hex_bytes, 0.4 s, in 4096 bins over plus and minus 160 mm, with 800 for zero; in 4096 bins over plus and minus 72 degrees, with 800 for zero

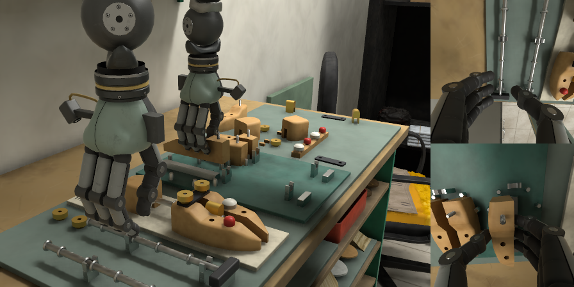R -22 337 938, 0 100 0, -53 0 -84, 30, tips 0 -25 144, 23 23 146, 0 23 147, -23 23 147. L -102 283 532, 0 100 0, 56 0 83, 26, tips 0 23 145, 23 -21 147, 0 -21 147, -23 -21 147. Base. Camera 1320, 0 34 94, 100 -1 0

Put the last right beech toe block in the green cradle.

7FB7FF860804800808E138008008008008008008008008008008008008038087FE800800800CB1800800800800800800800800800800800800800800800
